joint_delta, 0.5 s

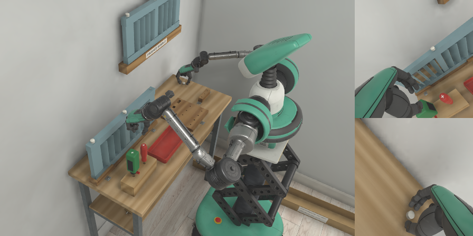R joints 73 59 -78 90 64 -46 23, 599 -273 15, 0 0 -100, 97 25 0, 29, tips 15 25 124, 24 68 125, 6 69 125, -9 40 66, -21 39 59. L joints 105 101 -66 108 94 -84 9, 404 479 318, 0 0 -100, -100 0 0, 24, tips 16 -27 124, 24 -66 126, 7 -66 125, -10 -40 66, -22 -39 60. Torso joints 237. Base. Camera -174 1272 1291, 34 -65 -68, -86 -50 6

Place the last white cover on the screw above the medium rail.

R499501500502498500502488t500505500i500492500m500494500r500500500l500500500 L500499500499500500500501t500500500i500500500r500500500l500500500 B500500500
